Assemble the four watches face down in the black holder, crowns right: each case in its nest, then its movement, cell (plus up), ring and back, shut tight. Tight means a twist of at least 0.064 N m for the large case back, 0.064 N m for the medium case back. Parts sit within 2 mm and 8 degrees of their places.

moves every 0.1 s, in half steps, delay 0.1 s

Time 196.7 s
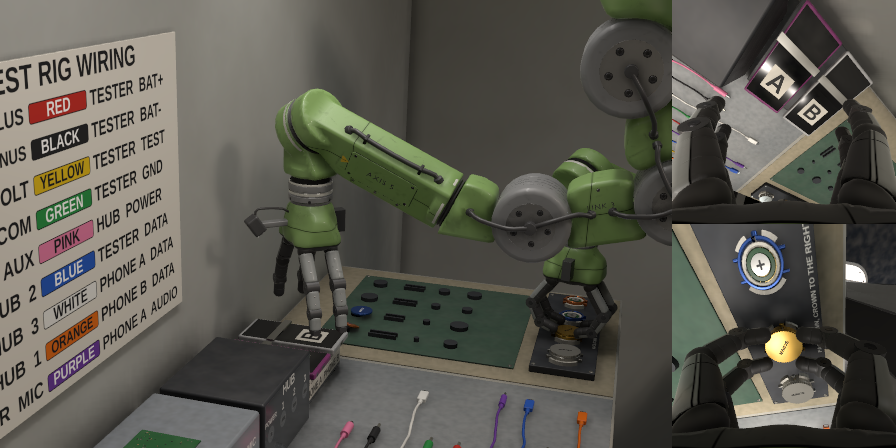C517 R593649595499600500580500440024t519480630i518520631m482520631r482479631e667609603 L490622554499600500465499594126t518574647i518426647m482426647r482574647e560584533

R499504503499612498500
R498504501500612500500e498502501
R499504503500610500500
R499504503497596499500e500498500
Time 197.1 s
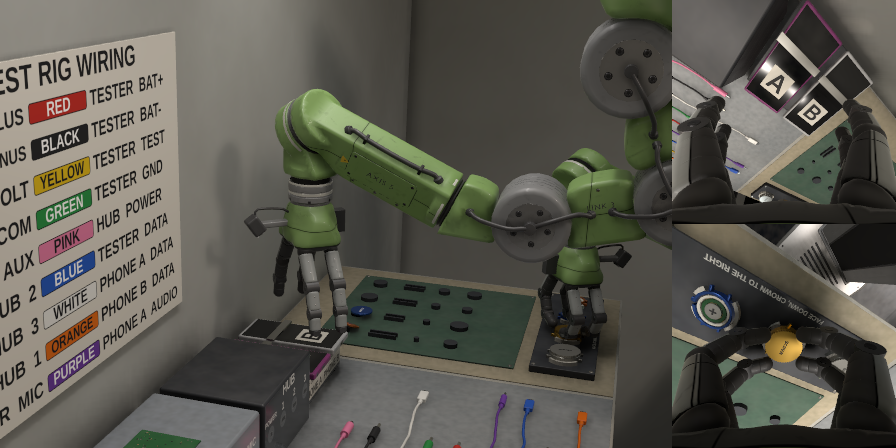C517 R593649595500600500500500400024t519480630i518520631m482520631r482479631e666611603 L490622554499600500465499594126t518574647i518426647m482426647r482574647e560584533

R499504503497574499500
R499504503500542500500
R499504503500516500500
Rt499502499i500495497
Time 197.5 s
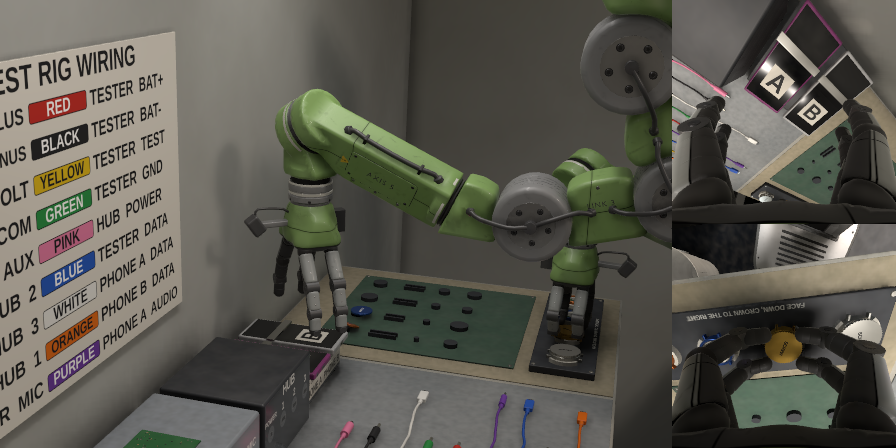C517 R594649595500600500457500410021t519481630i518518630m482521631r482478631e666611603 L490622553499600500465499594126t518574647i518426647m482426647r482574647e560583533

hold
R498502504500504500500
R498502504500524500500t500502499
R498502504500542500500i500495498r500510496
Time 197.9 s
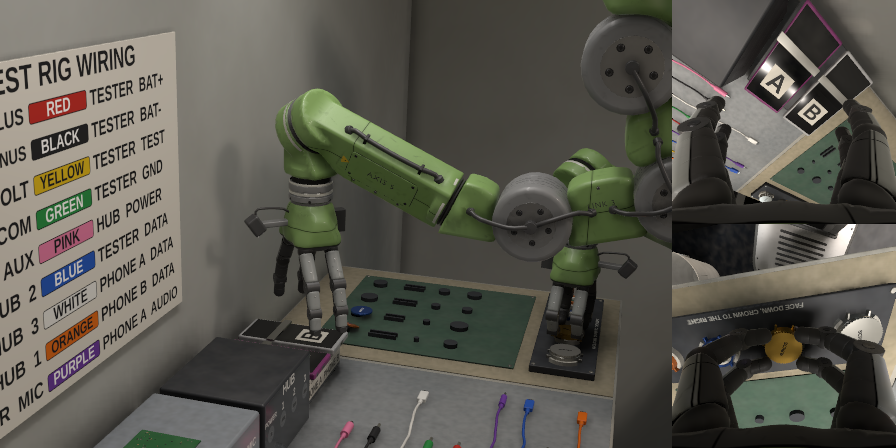C517 R594649595500600500454500411022t518480630i518518630m482521631r482478631e666612603 L490622554499600500465499594126t518574647i518426647m482426647r482574647e560583533

R499504503500532500500
R501504502500514500500
hold
hold
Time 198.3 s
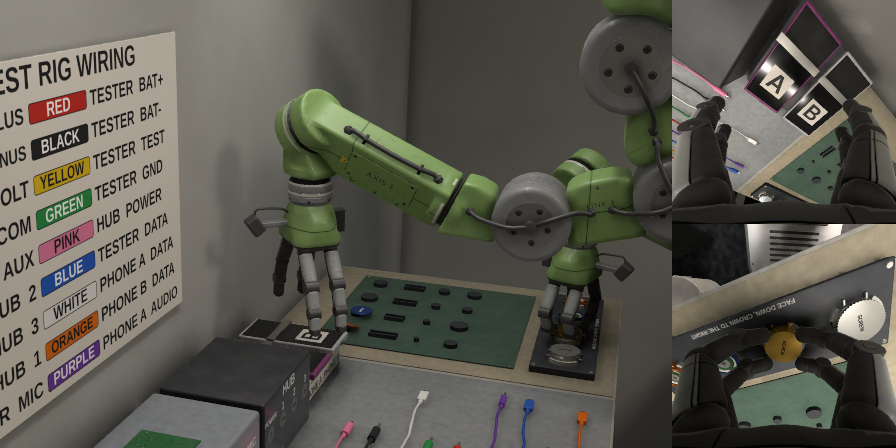C517 R593649595499600500440500420024t518479630i518519630m482520630r482479631e666612603 L490622554499600500465499594126t518574647i518426647m482426647r482574647e560583533

R501504502499488498500
R501504502499474498500
R501502502500470500500e504490502
R499502503500474500500
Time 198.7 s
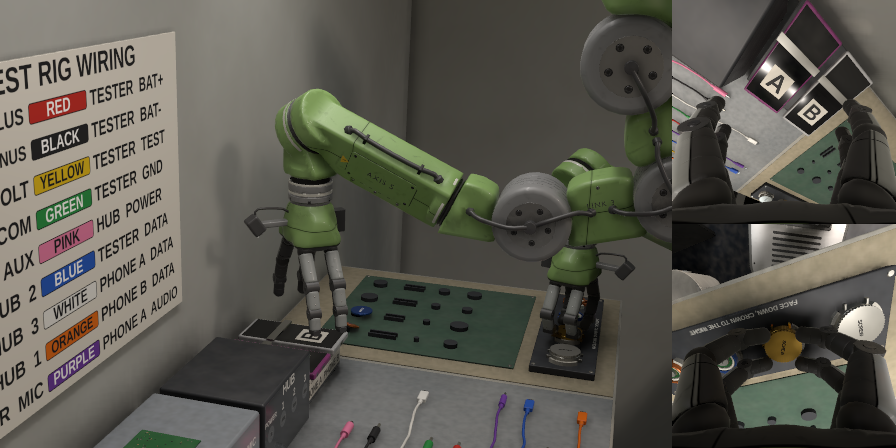C517 R594649595500600500450500414024t518479630i518519630m482520630r482479631e666611603 L490622554499600500465499594126t518574647i518426647m482426647r482574647e560583533

R499504503498484501500
hold
Rm500494498
hold
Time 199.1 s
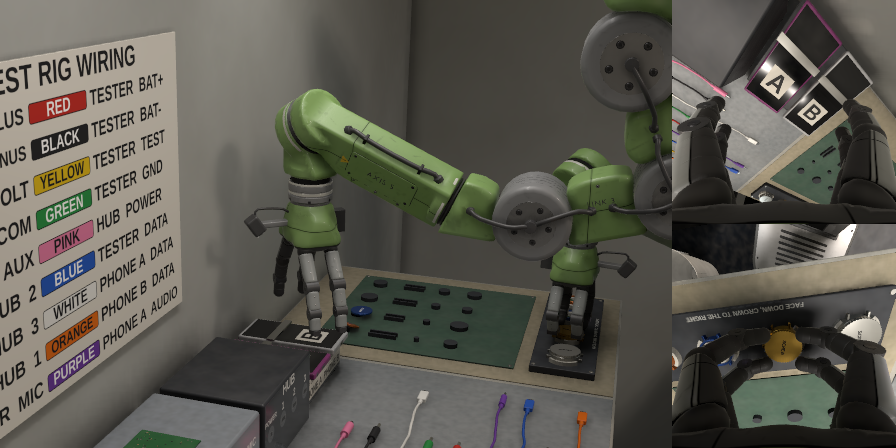C517 R594649595500600499458499409024t519479630i518520630m482520630r482479631e667611603 L490622553499600500465499594126t518574647i518426647m482426647r482574647e560583533

Ri500495498m500495498r500507497
Rt500501499i500498499m500498499r500502499
Rt500499500i500501500m500501500r500499500
Rt500498500r500498500
Rt500497500i500503500m500503500r500497500
Rt500497500i500503500m500503500r500497500
Ri500504500m500504500r500497500
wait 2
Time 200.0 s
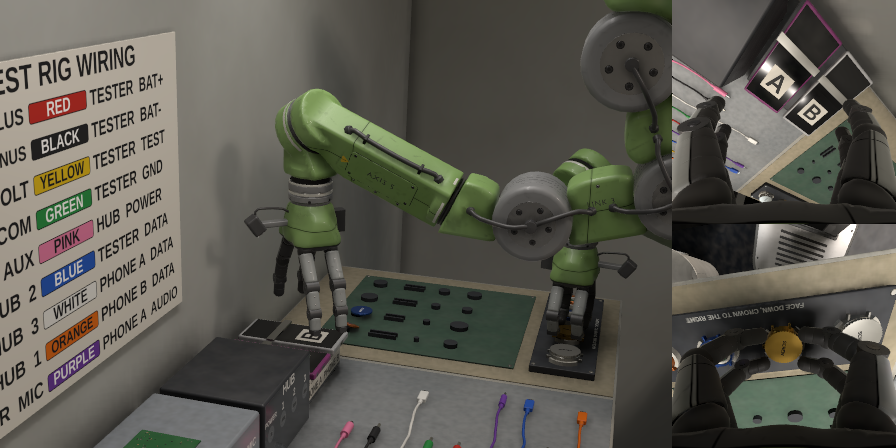C517 R594649595500600499458499409031t519476630i518523631m482524630r482476631e667611603 L490622554499600500465499594126t518574647i518426647m482426647r482574647e560583533

hold
R499502503
R499496503
R499492503
R501494502r500501499
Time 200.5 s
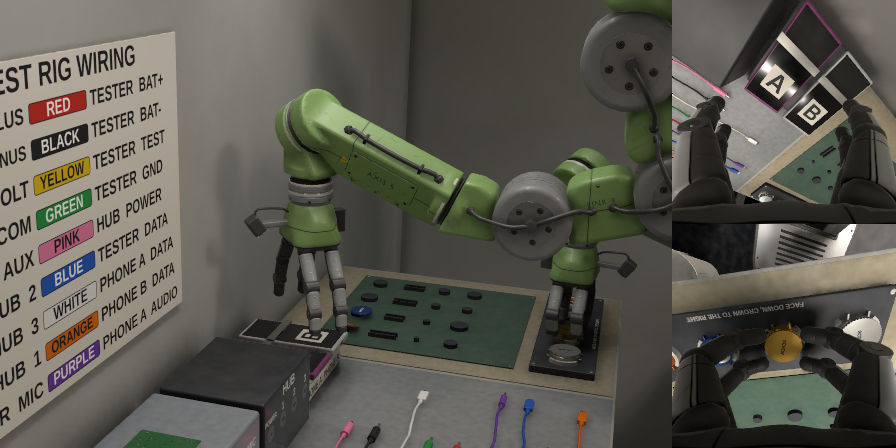C517 R593649595500600499458499409032t519476630i518524631m482525630r482475631e666610603 L490622554499600500465499594126t518574647i518426647m482426647r482574647e560583533

hold
hold
R499504503
R498502504t500497500i500503500m500502500r500497500
R486496508
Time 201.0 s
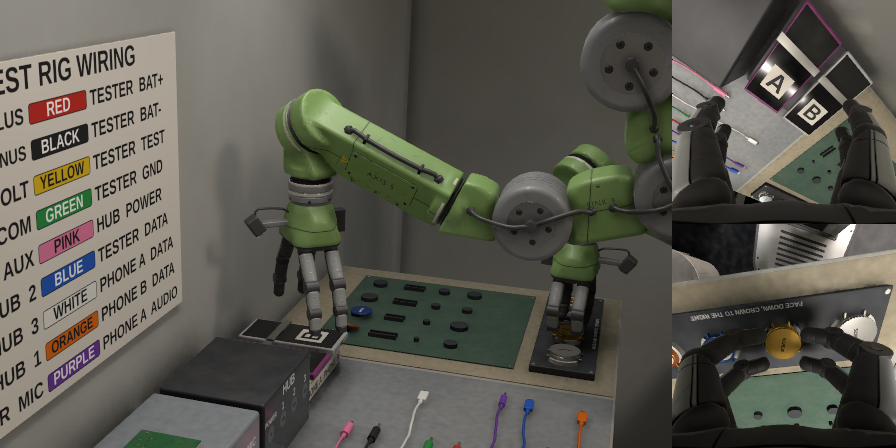C517 R594648595500600499458499409032t519476630i518524631m482525630r482476630e666610603 L490622554499600500465499594126t518574647i518426647m482426647r482574647e560583533

R471490513
R447488521i500501500r500499500
R427488526
R410492532
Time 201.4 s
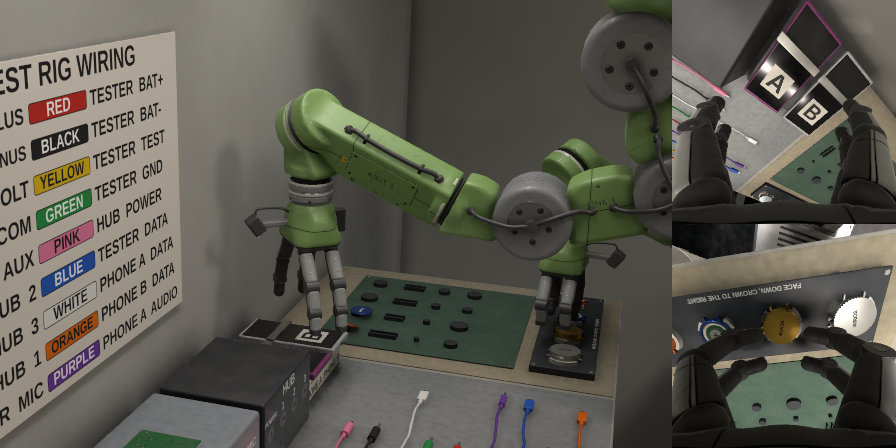C517 R585645598500600499458499409038t519473630i518527631m482527631r482473630e655609601 L490622553499600500465499594126t518574647i518426647m482426647r482574647e560583533

R400494536
R397496538
R395498539
R393500540501500502500
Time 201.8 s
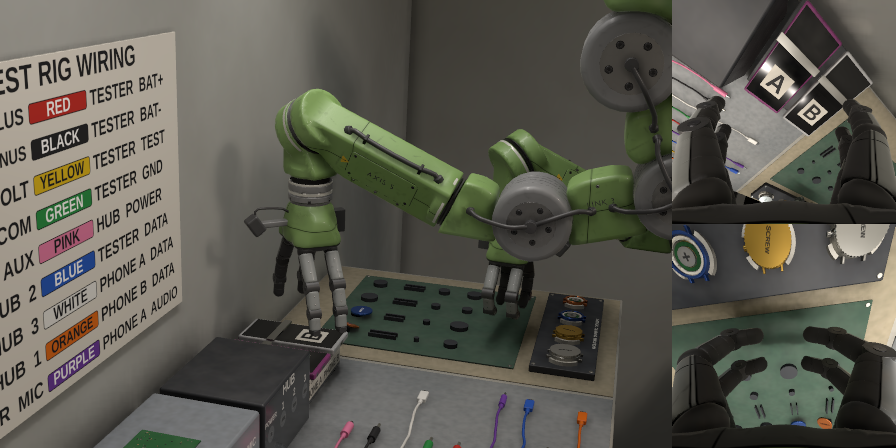C517 R567644604500600499458499409038t519473630i518527631m482527631r482473630e639608602 L490622554499600500465499594126t518574647i518426647m482426647r482574647e560583533

R392502539
R394504537
R394504537501500502500
R395506539
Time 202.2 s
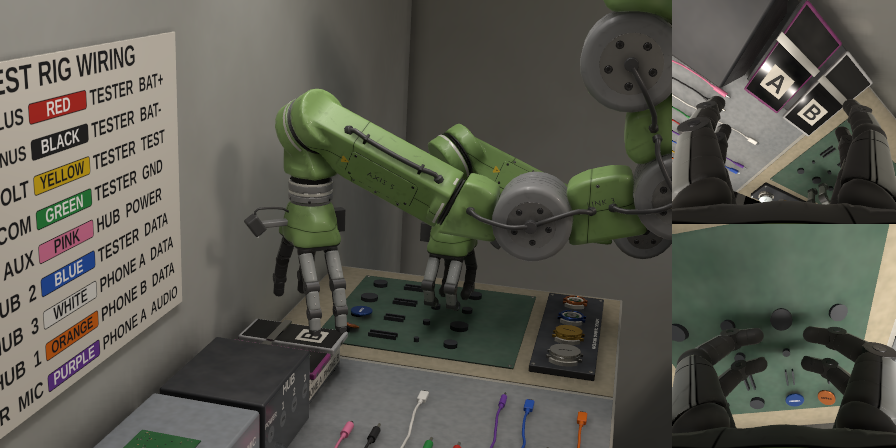C517 R542644613501600499458500409038t519473630i518527631m482527631r482473630e612604606 L490622554499600500465499594126t518574647i518426647m482426647r482574647e560583533

R394510537
R397514535
R403514534
R419516529
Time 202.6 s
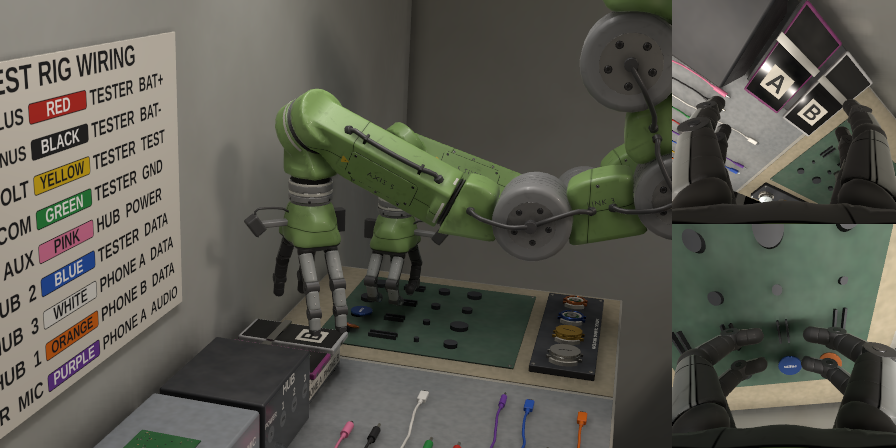C517 R520646620502600500458500409038t519473630i518527631m482527631r482473630e592594610 L490622554499600500465499594126t518574647i518426647m482426647r482574647e560583533

R438520522
R460520515
R479518508
R490514504
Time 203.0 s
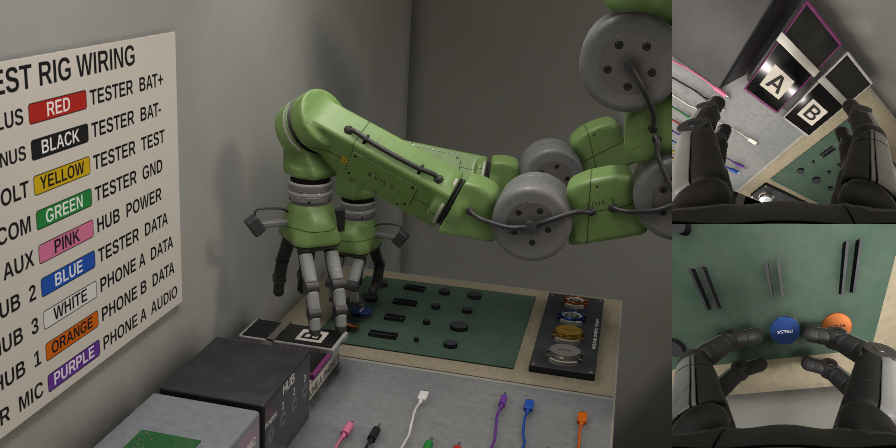C517 R509648624501600500458500409038t519473630i518527631m482527631r482473630e584587612 L490622554499600500465499594126t518574647i518426647m482426647r482574647e560583533

R498508501501500502500
hold
hold
R499512503
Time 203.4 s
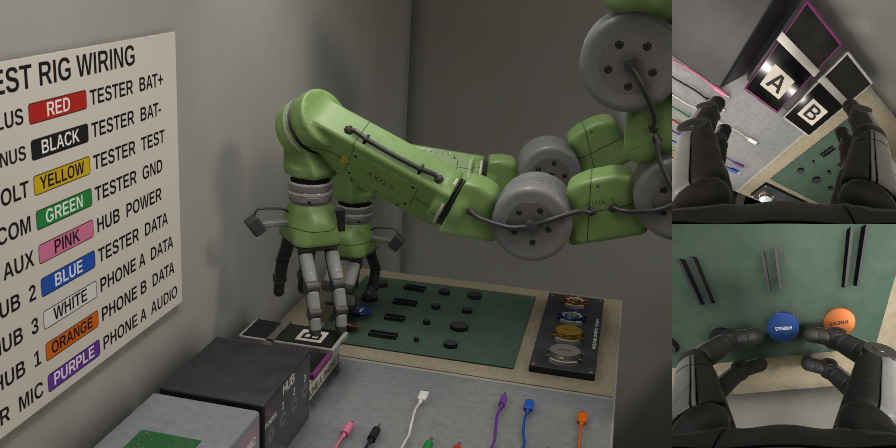C517 R508649624500600500458500409038t519473630i518527631m482527631r482473630e584587612 L490622554499600500465499594126t518574647i518426647m482426647r482574647e560583533

R499520503
R499520503
R499514503
hold
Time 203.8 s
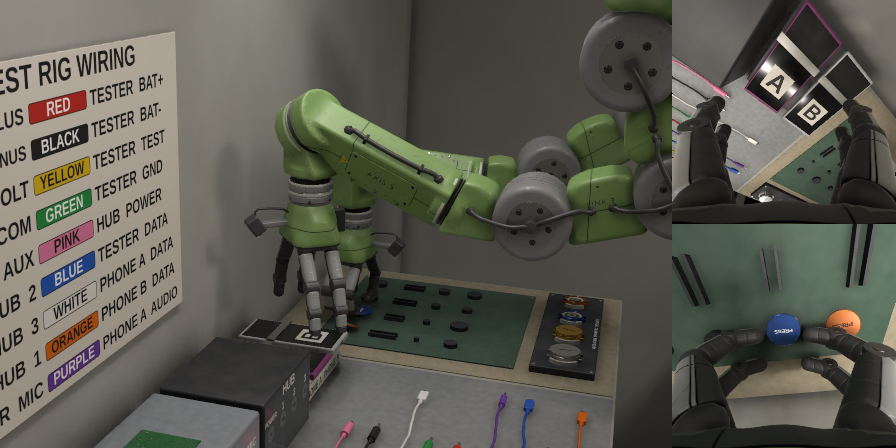C517 R508652624500600500458500409038t519473630i518527631m482527631r482473630e584587612 L490622554499600500465499594126t518574647i518426647m482426647r482574647e560583533

hold
hold
Rt500506500i500495500m500495500r500505500
hold
Ri500495500m500495500
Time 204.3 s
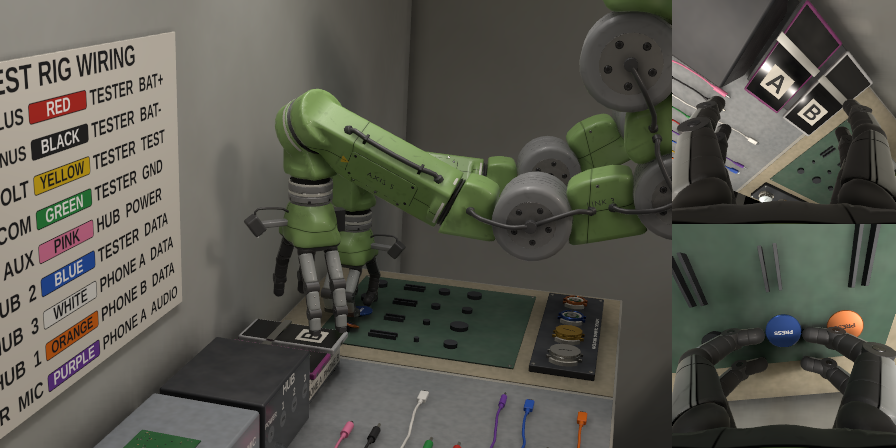C517 R508653624500600500458500409034t519475630i518525631m482525631r482475630e584587612 L490622554499600500465499594126t518574647i518426647m482426647r482574647e560583533

Rt500498500i500499500m500499500r500501500
Rt500500499i500496498m500498499r500502499
R501504502t500501499i500494497m500496498r500504498
R501500502t500503499i500494498m500495498r500505498
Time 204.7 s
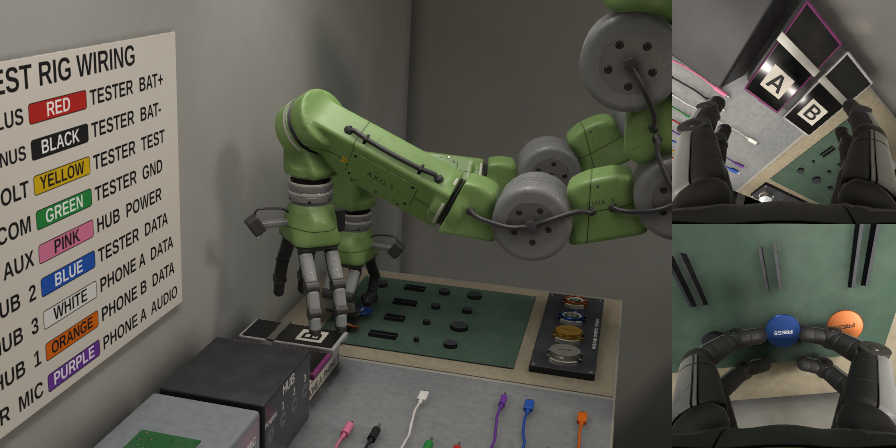C517 R508653624500600500458500409031t519476630i518523630m482521630r482479630e584587612 L490622554499600500465499594126t518574647i518426647m482426647r482574647e560583533

R501492502t500504499i500494498
R507484503t500505499m500497500r500503500
R519478500i500493498m500498500
R539478499t500505498
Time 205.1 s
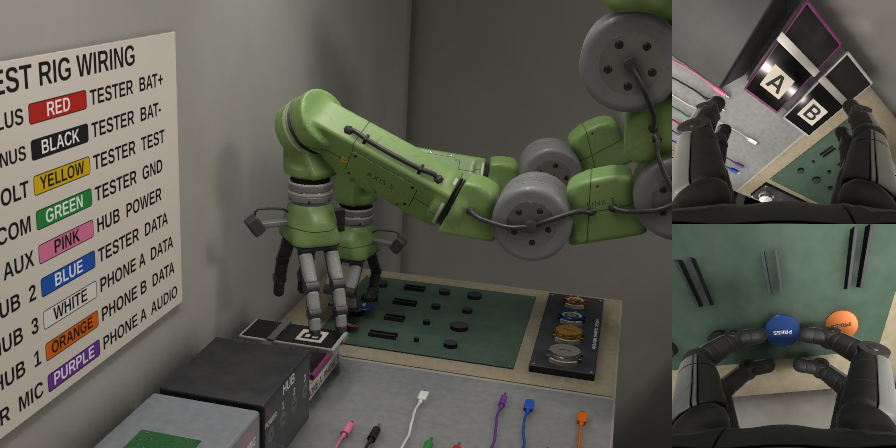C517 R510649624500600500458500409030t519476631i518522630m482517629r482483629e586589612 L490622554499600500465499594126t518574647i518426647m482426647r482574647e560583533

R562482497r500501500
R582486496
R597488494
R606492493
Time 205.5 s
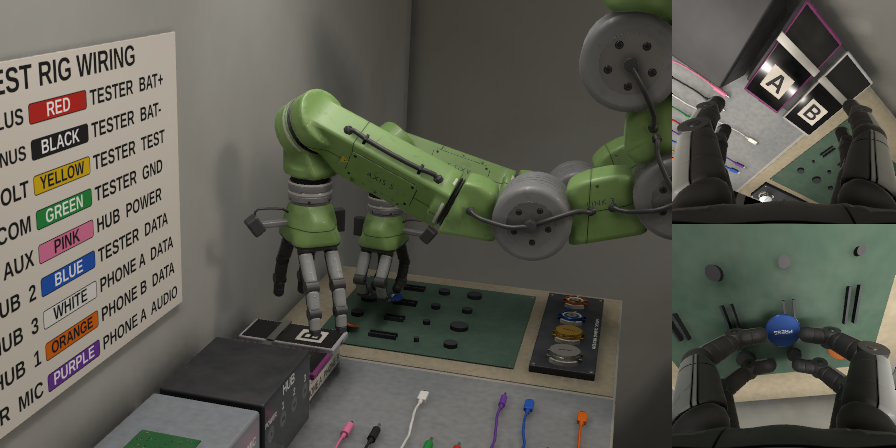C517 R523645623499600500458500409030t519476631i518523631m482516629r482483629e596597610 L490622554499600500465499594126t518574647i518426647m482426647r482574647e560583533

R610496491499500498500
R610500491
R608502492
R609504494
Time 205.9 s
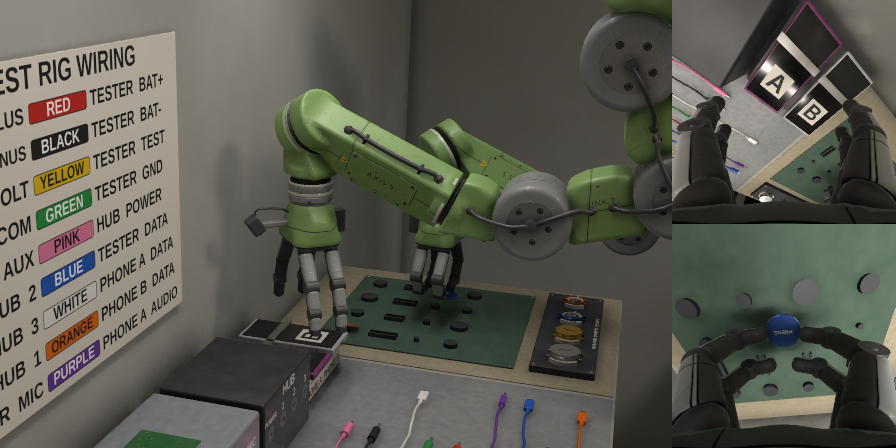C517 R549643620498600500458500409030t519476631i518523631m482516629r482484629e621607607 L490622553499600500465499594126t518574647i518426647m482426647r482574647e560583533

R609506494
R611508493
R611510493
R608512492
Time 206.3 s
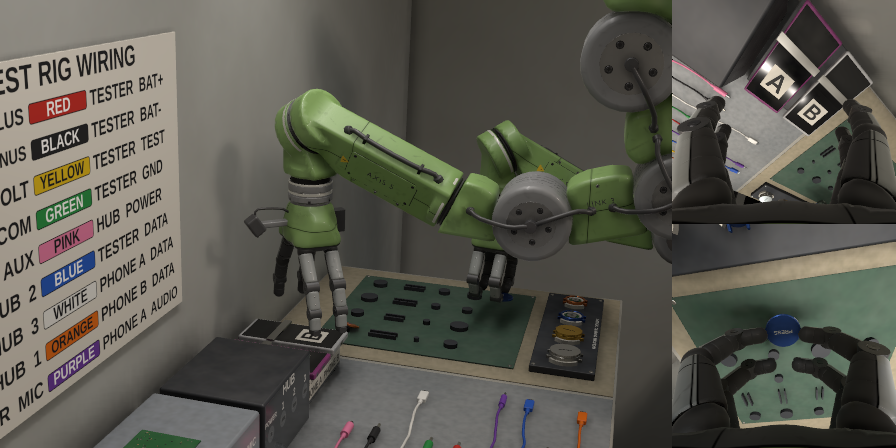C517 R572644618499600500458500409030t519476631i518523631m482516629r482484629e643609602 L490622554499600500465499594126t518574647i518426647m482426647r482574647e560583533

R603514492
R593518494
R576520498
R554520497
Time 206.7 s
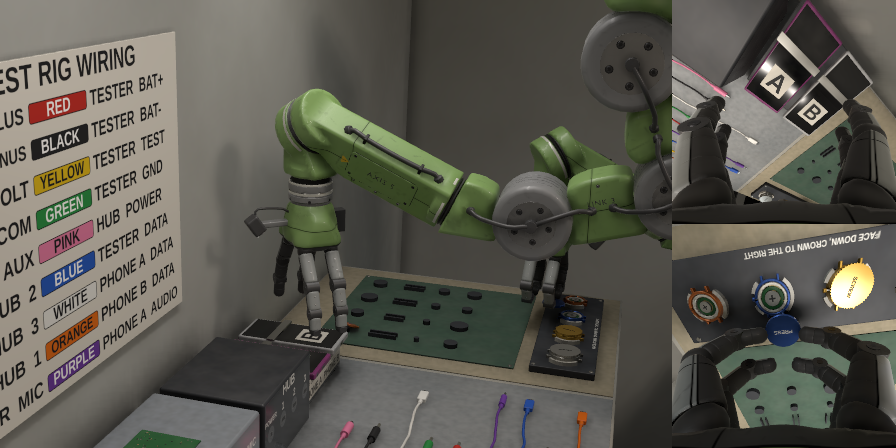C517 R591646617499600500458500409030t519476631i518523631m482516629r482484629e661609597 L490622553499600500465499594126t518574647i518426647m482426647r482574647e560583533

R532520499
R514516500
Re518462496
Re514460496
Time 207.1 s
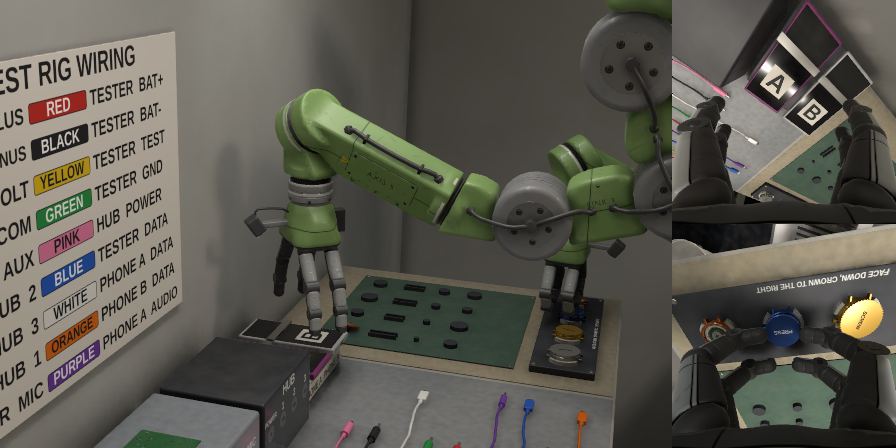C517 R596648616500600500458500409030t519476631i518523631m482516629r482484629e666610596 L490622554499600500465499594126t518574647i518426647m482426647r482574647e560583533

hold
Re514460496
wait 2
R500504504
hold
R499506503
hold
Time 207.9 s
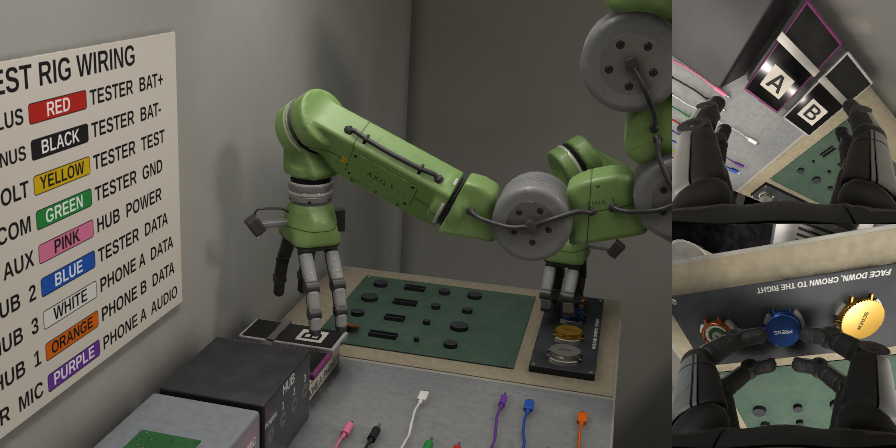C517 R596648616500600500458500409030t519476631i518523631m482516629r482484629e666610596 L490622554499600500465499594126t518574647i518426647m482426647r482574647e560583533

hold
hold
R501504502t500502499i500497499
R501506502t500499500i500499500
Ri500501500m500501500r500499500
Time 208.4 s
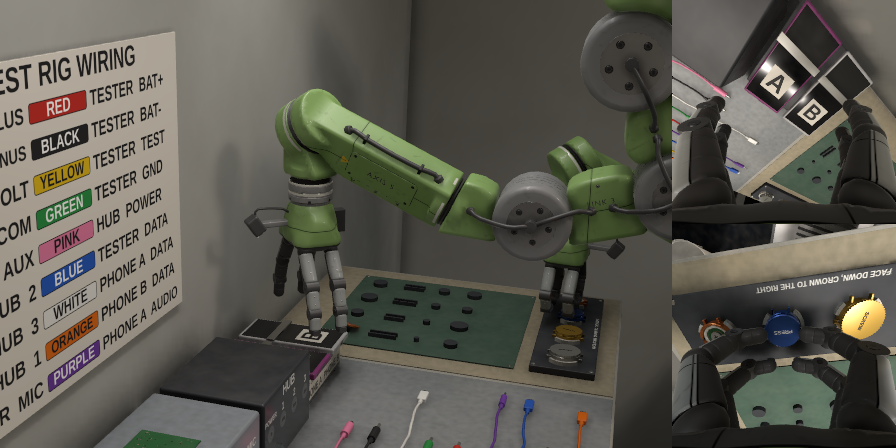C517 R596649616500600500458500409030t519476631i518523631m482516629r482484629e666610596 L490622554499600500465499594126t518574647i518426647m482426647r482574647e560583533

Rt500498500i500502500m500502500r500498500
R499498503t500497500i500503500m500503500r500497500
R499492503t500496500i500505500m500508501r500492501
Rt500498500i500503500m500508501r500492501
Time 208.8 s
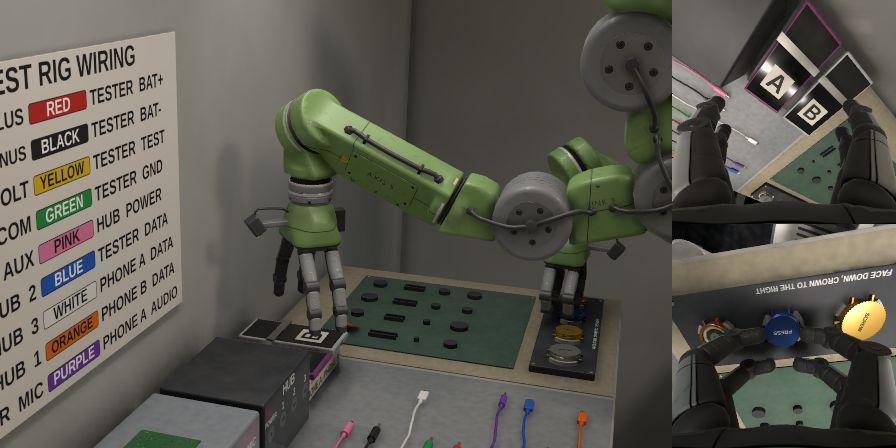C517 R596648616500600500458500409035t519474631i518525631m482518629r482481629e666610596 L490622554499600500465499594126t518574647i518426647m482426647r482574647e560583533

hold
Rt500501500m500504501r500496501
hold
Rt500507500i500497500m500498501r500502501
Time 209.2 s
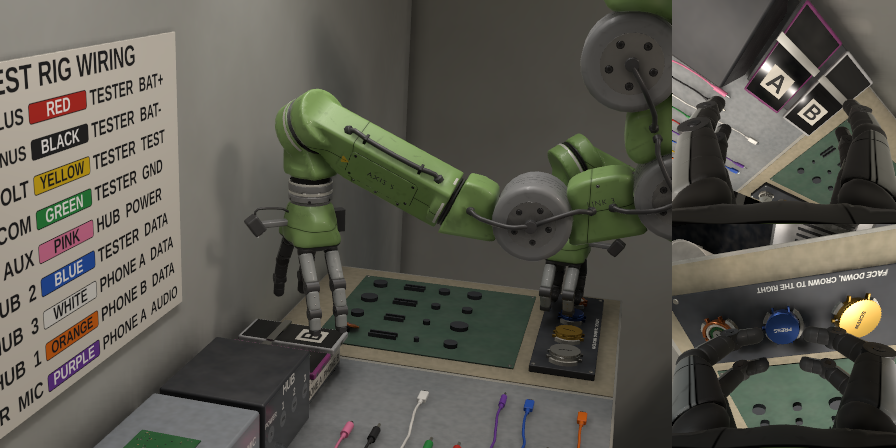C517 R596648616500600500458500409038t519473631i518527631m482526630r482474630e666609596 L490622554499600500465499594126t518574647i518426647m482426647r482574647e560583533

Rt500511500i500491500m500492501r500508501
R502502503t500506499i500493499m500494500r500506500
Rt500506496i500489494m500490495r500511495
Rt500497500i500498500m500498500r500502500
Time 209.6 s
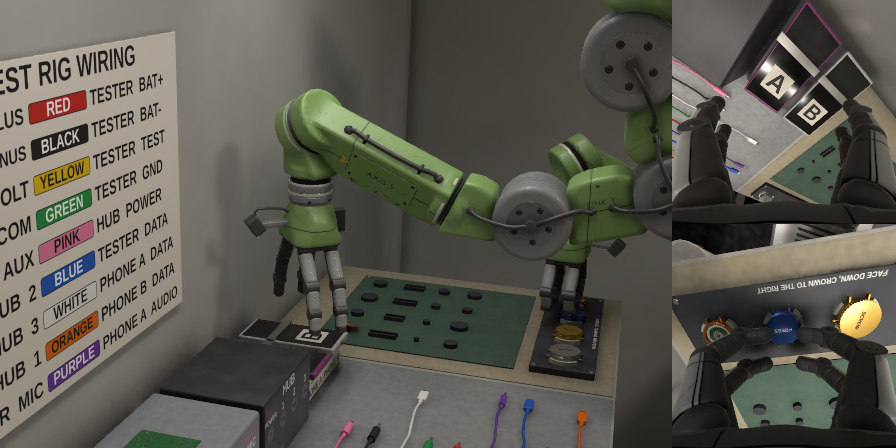C517 R596648616500600500458500409021t519482630i518519630m482519630r482481630e666609596 L490622554499600500465499594126t518574647i518426647m482426647r482574647e560583533

R499504503t500500501i500496501m500496501r500504501
Rt500500502r500502503
R502506503t500504501i500497501r500503501
R502510503t500502499i500497498m500497498r500503498
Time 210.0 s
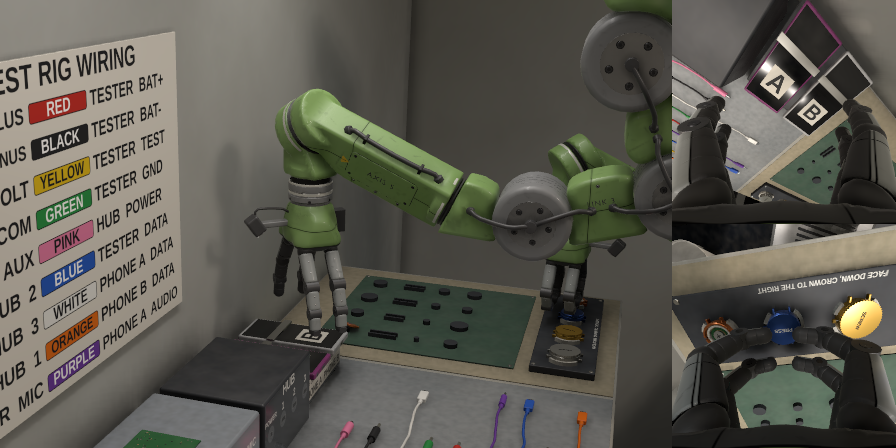C517 R596648616500600500458500409018t519482631i518516631m482516631r482484631e666609596 L490622554499600500465499594126t518574647i518426647m482426647r482574647e560583533

R499516503t500512493i500482489m500482489r500518489
R499522503t500502500i500499500m500499500r500501500
R499526503t500503500i500495499m500495499r500505499
R500526500t500495505i500509506m500508505r500492505
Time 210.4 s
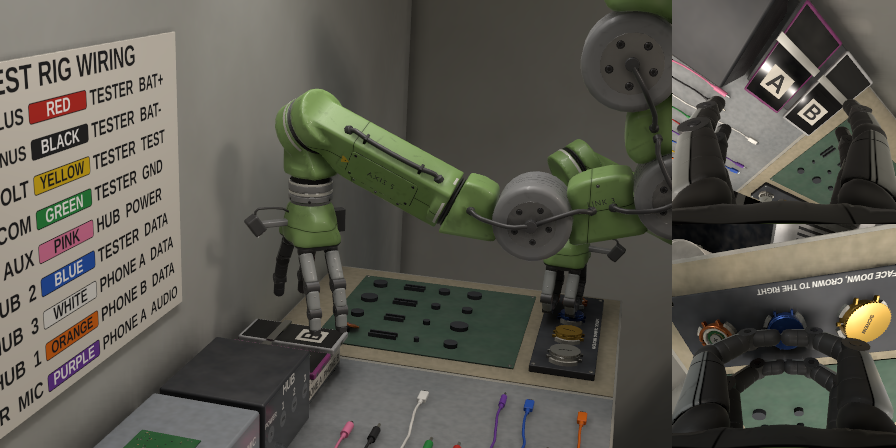C517 R596650617500600500458500409000t519490626i518506625m482509628r482491628e666610595 L490622553499600500465499594126t518574647i518426647m482426647r482574647e560583533

R500532500t500494506i500511507
R500534500t500494508i500514508
Rt500494510i500516511
R501532502t500493512i500518512
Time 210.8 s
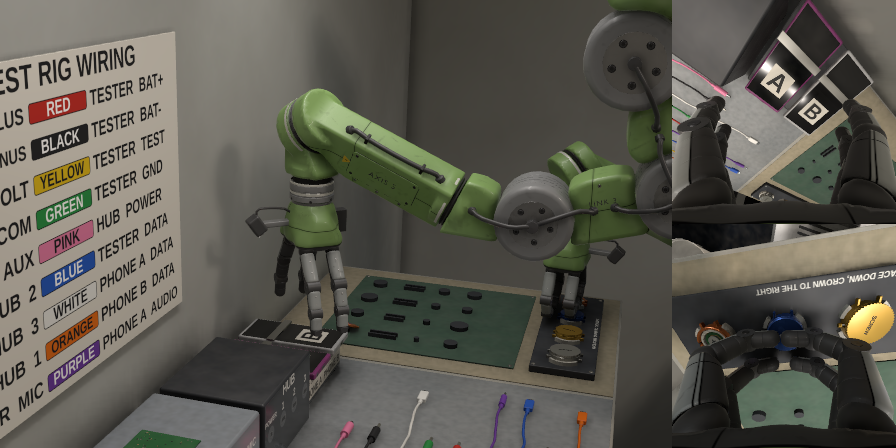C517 R596651617500600500458500409001t518489623i518506623m482514631r482486631e666610595 L490622553499600500465499594126t518574647i518426647m482426647r482574647e560583533

Rt500492513i500520513
Rt500490514i500522514
R500530500t499485515i500528514m500504500r500496500
R500520500t499480515i500533514m500506500r500494500
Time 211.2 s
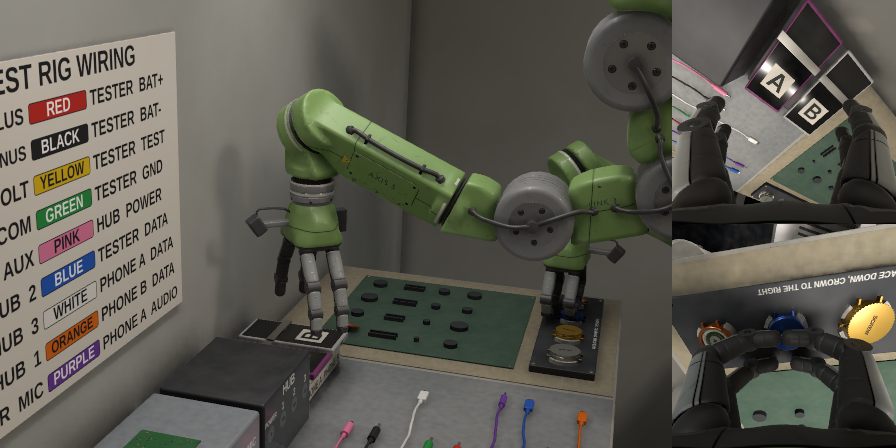C517 R596650617500600500458500409001t518490625i518507624m482515631r482485631e666610596 L490622553499600500465499594126t518574647i518426647m482426647r482574647e560583533

R500510500t499479515i500536514m500505500
R501502502t499479512i500534511
R501494506t500479510i500530509
R503492508i500504501
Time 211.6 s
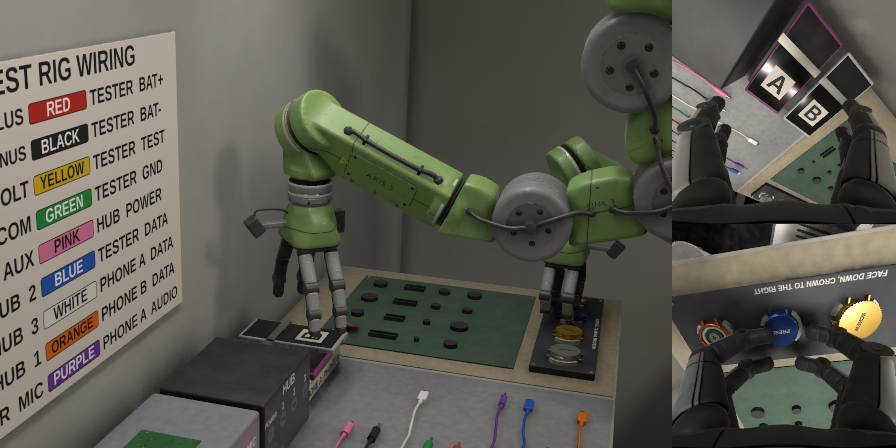C517 R595648616501600500458500409046t518479633i518541638m482520631r482480631e665610596 L489622553499600501465499594126t518574647i518426647m482426647r482574647e560583533

R504492507t500486505i500483495
R500494504t500504497i500478493
Rt500512493i500484494
Rt500513493
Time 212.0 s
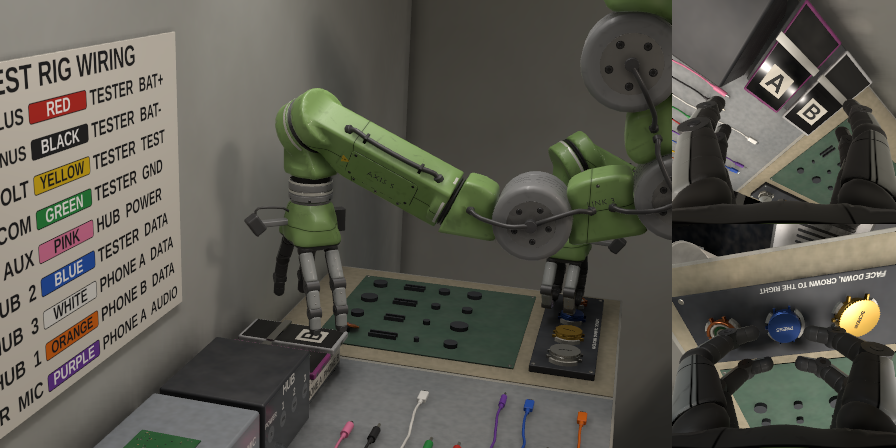C517 R596647617500600500458500409039t518470637i518525633m482520631r482480631e665609596 L490622554499600500465499594126t518574647i518426647m482426647r482574647e560583533

hold
R499502503t500498498i500504500m500505500r500495500
R487498501498496501500e491492505 Le500502500
R468492498497488502500
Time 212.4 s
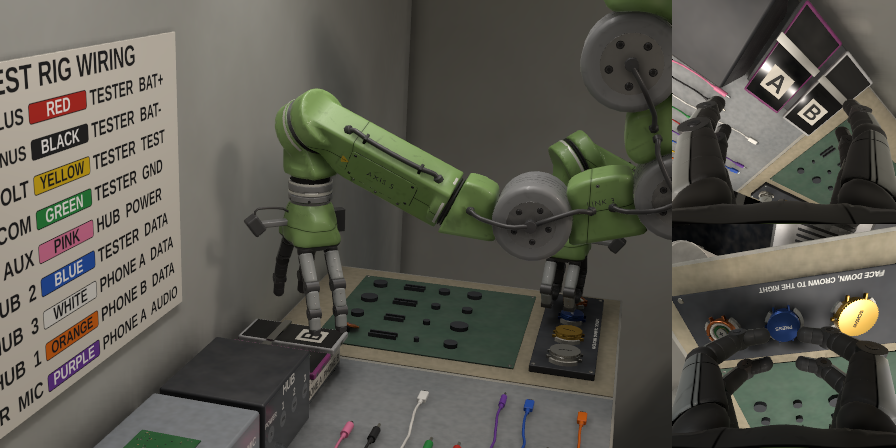C517 R595646616500600500459500409031t518476631i518523631m482523631r482477631e665608596 L490622554499600500465499594126t518574647i518426647m482426647r482574647e560583533

R447490498498480504500
R430494494496474505500
R414496494494470506500
R404496493495468508500
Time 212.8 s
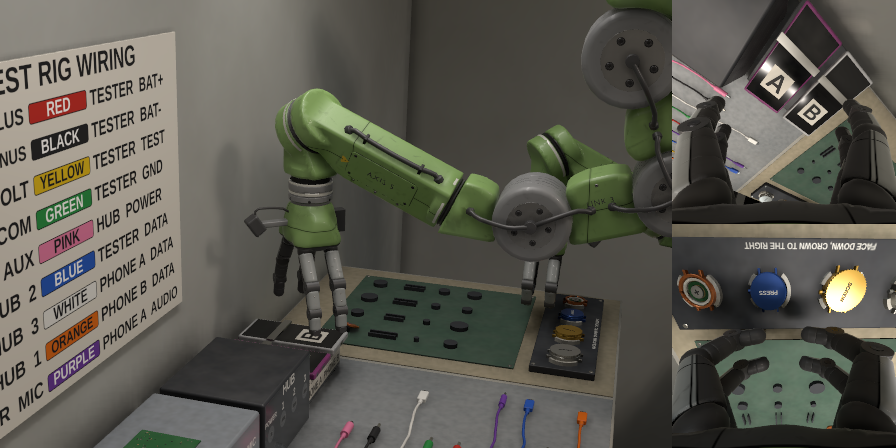C517 R581644615497600497476496403034t518475631i518525631m482525631r482475631e653608600 L490622554499600500465499594126t518574647i518426647m482426647r482574647e560583533

R399496492495466508500
R398498490496466509500
R400500491495466510500
R400500491495466510500
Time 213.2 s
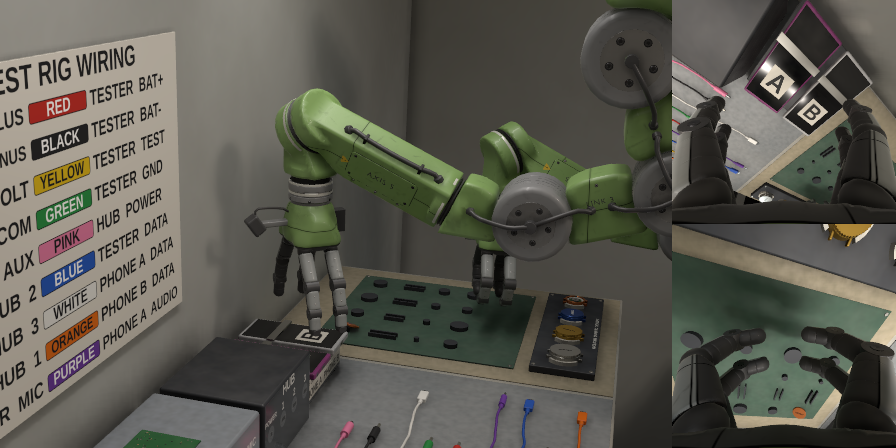C517 R560643612493599492501493400034t518475631i518525631m482525631r482475631e634608604 L490622554499600500465499594126t518574647i518426647m482426647r482574647e560583533

R400502494497466511500
R399504492497466511500
R400504491497466511500
R400504491498466513500
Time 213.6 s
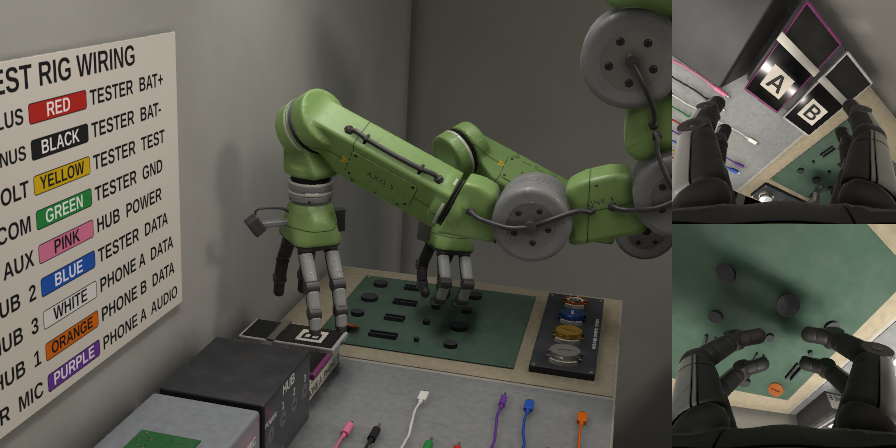C517 R538643609490599488526491404034t518475631i518525631m482525631r482475631e617605606 L490622554499600500465499594126t518574647i518426647m482426647r482574647e560583533

R403508492498466513500
R404510493498466513500
R406512492500468514500
R411514494500468514500
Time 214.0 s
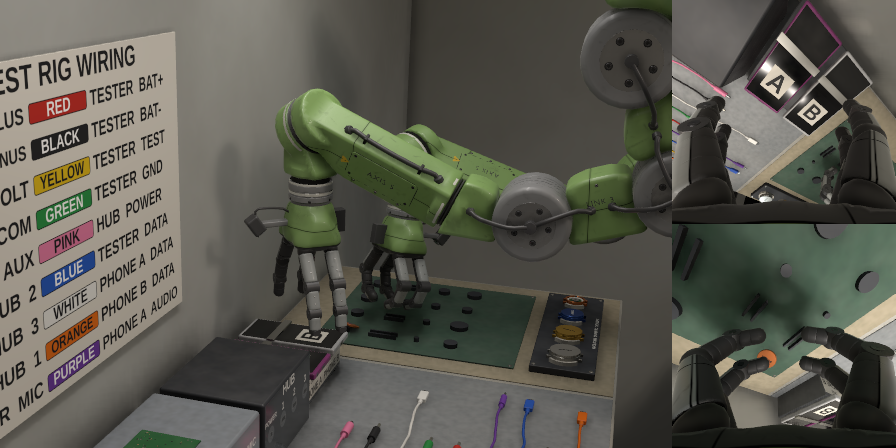C517 R518644607485598484550494413034t518475631i518525631m482525631r482475631e601599608 L490622554499600500465499594126t518574647i518426647m482426647r482574647e560583533

R427518496498472513500
R444518497498476513500
R467520499499482510500
R482518502501490506500
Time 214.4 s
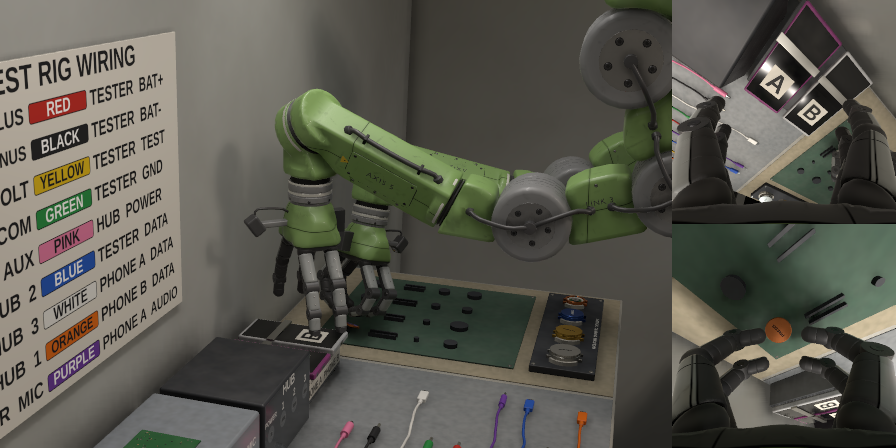C517 R505647605482596480565497424034t518475631i518525631m482525631r482475631e593594608 L490622554499600500465499594126t518574647i518426647m482426647r482574647e560583533

hold
R499506503499500503500
hold
hold
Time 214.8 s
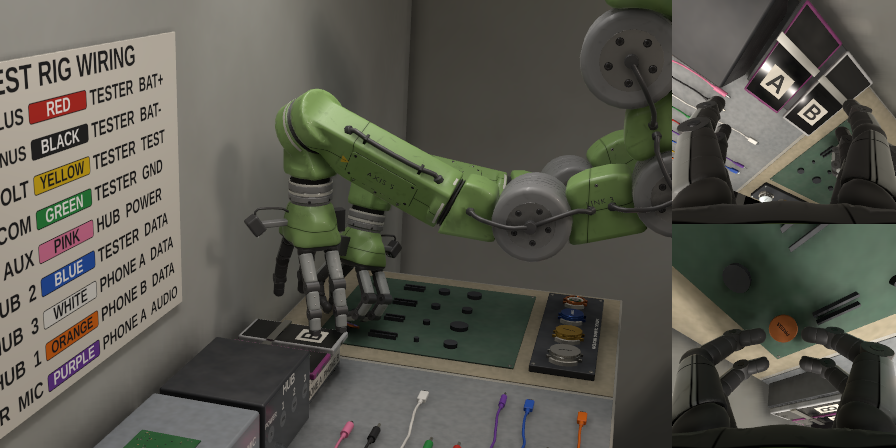C517 R504648605480596480566498425034t518475631i518525631m482525631r482475631e593594608 L490622553499600500465499594126t518574647i518426647m482426647r482574647e560583533

R497512502e497512499
R496518500498500501500
R496518498
R496510500499500503500
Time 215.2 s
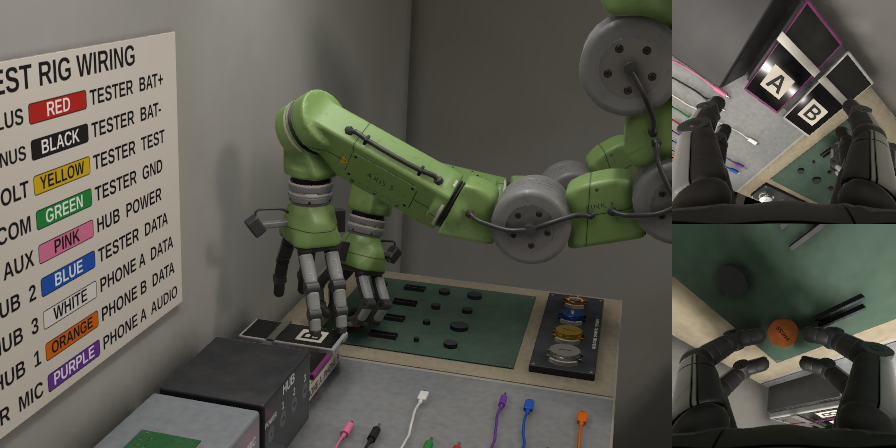C517 R504651605480596480566498425034t518475631i518525631m482525631r482475631e593596608 L490622554499600500465499594126t518574647i518426647m482426647r482574647e560584533

hold
hold
hold
Rt500506500i500495500m500495500r500505500
hold
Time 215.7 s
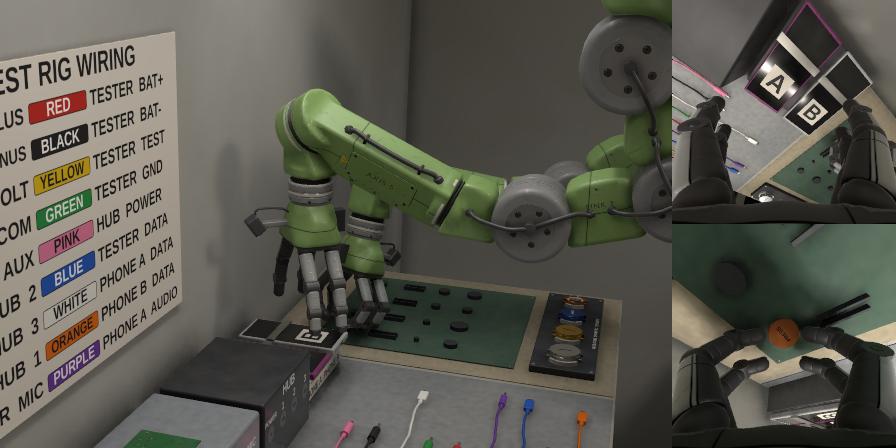C517 R504651605479596480566499425033t518476631i518525631m482524631r482476631e593596608 L490622554499600500465499594126t518574647i518426647m482426647r482574647e560584533

Ri500495500m500495500r500505500
Rt501500500i500499500m500496500r500504500
Rt500500499i500496498m500498499r500503499
Rt500501498i500494497m500496498r500504498
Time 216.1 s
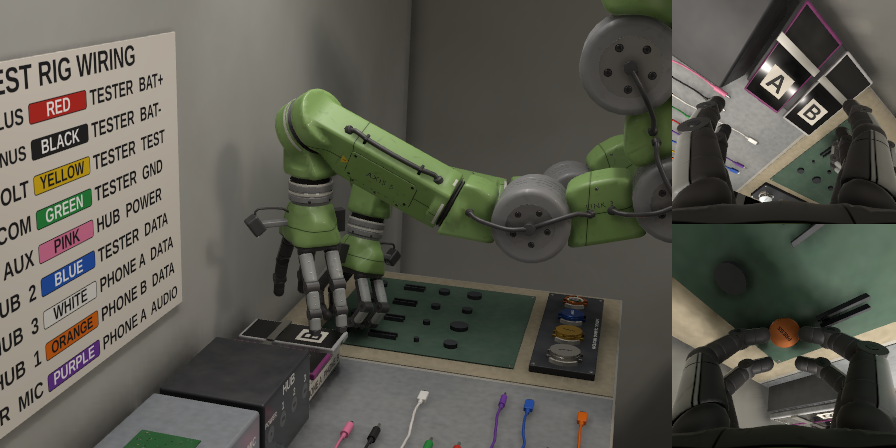C517 R504651605479596480566499425027t519479631i518522631m482519631r482481631e593596608 L490622554499600500465499594126t518574647i518426647m482426647r482574647e560584533

R498500501t500502498
R499492503t500505498i500493498m500496498r500504498
R499488503m500497499
hold
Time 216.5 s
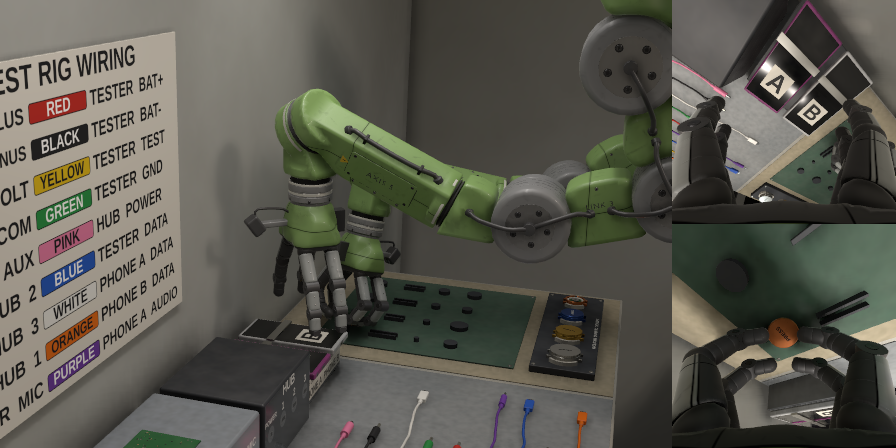C517 R503650605479596480566499425026t518478631i518521631m482515628r482485629e593596608 L490622554499600500465499594126t518574647i518426647m482426647r482574647e560584533

hold
hold
R513492506501500497500
R530482510502500496500
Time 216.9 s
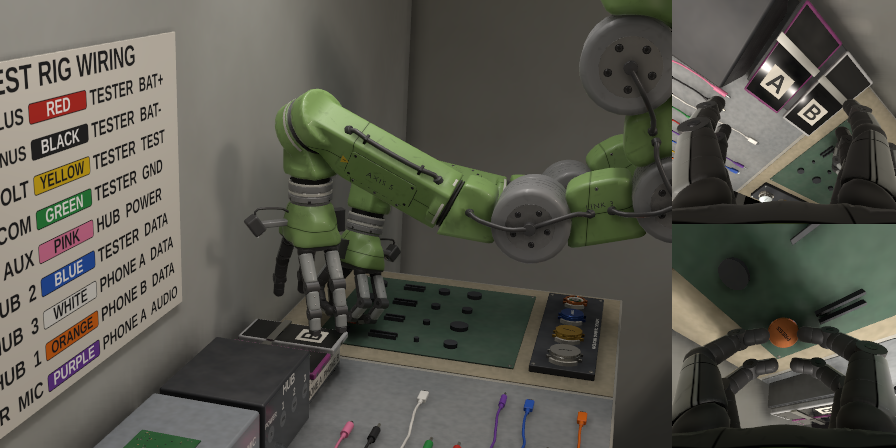C517 R504649605480596480566499425026t518479631i518521631m482514628r482486628e593596608 L490622554499600500465499594126t518574647i518426647m482426647r482574647e560584533

R553482514504500495500
R571486520505500492500
R589488522508500490500
R601490527508500490500
